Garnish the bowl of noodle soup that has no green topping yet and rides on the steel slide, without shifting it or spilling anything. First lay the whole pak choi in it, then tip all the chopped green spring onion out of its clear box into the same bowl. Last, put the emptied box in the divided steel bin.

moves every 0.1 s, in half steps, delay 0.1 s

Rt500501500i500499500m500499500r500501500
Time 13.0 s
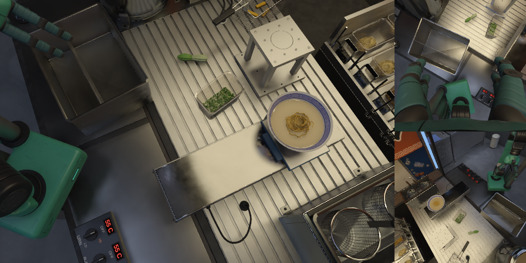C570 R423609342521592533584500446126t518426647i518574647m482574647r482426647e371582265

R505506505500502500500t500512500i500488500m500488500r500512500
R512518513500506500500
R526538528502512501500t500510499i500490499m500490499r500510499
R541558545504518501500t500506499i500490499m500490499r500510499
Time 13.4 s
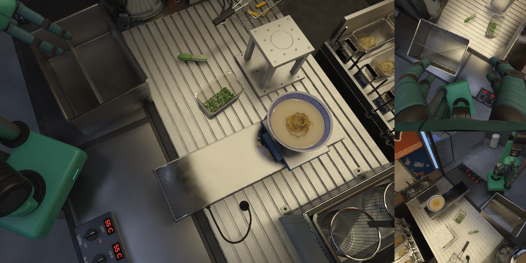C570 R426613345522592533582501443107t518438647i518561647m482561647r482439647e372582266

R555576557504522501500t500506500i500489500m500489500r500511500
R561584564504524501500t500506500i500488500m500488500r500512500
R564588565504526501500t500506500i500488500m500488500r500512500
R564588565506526500500t500507500i500488500m500488500r500512500
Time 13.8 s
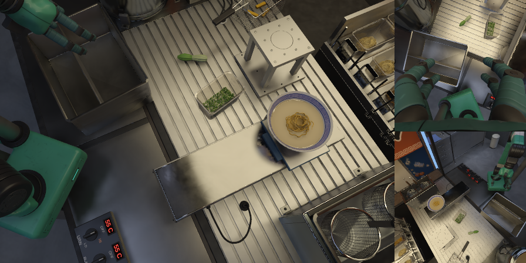C570 R437628356526591531572503431086t518446646i518548647m482548647r482452647e378582275

R562588566506526500500t500508500i500488500m500488500r500512500
R562588566506526500500t500509500i500488500m500488500r500512500
R562588566506528500500t500509500i500495500m500495500r500505500
R562586566506526500500t500509500i500495500m500495500r500505500
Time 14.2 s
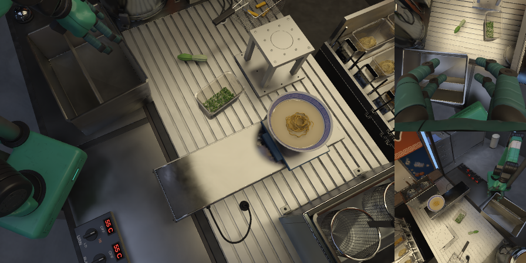C570 R450645368531590530559507419063t518457646i518535647m482535647r482465647e387583288

R562586566508526500500t500512500i500496500m500496500r500504500
R562588566508526500500t500503500i500494499m500494499r500506499
R562588566506526500500t500512498i500479495m500479495r500521495
R562588566506526500500t500504499i500494499m500494499r500506499
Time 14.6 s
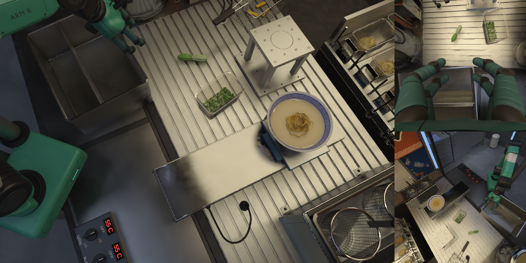C570 R462662381535589528544511411044t518466646i518527645m482527645r482473645e398589304

R562588566506526500500t500514497i500486496m500486496r500514496
R563588563507526502500t500498501i500511502m500511502r500489502
R563590563507526502500
R563592563507526502500t500494502i500512503m500512503r500488503
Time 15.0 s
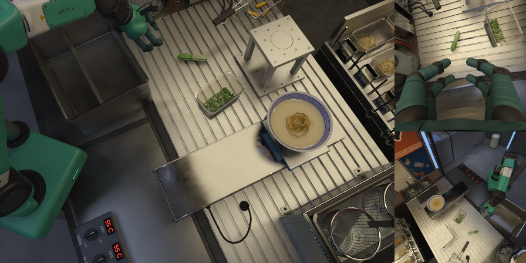C570 R475680393538589524527515405039t518471646i518526645m482526645r482474645e409600319

R561590562505526503500
R558590561505524505500
R560594560505524505500
R560594558505522505500
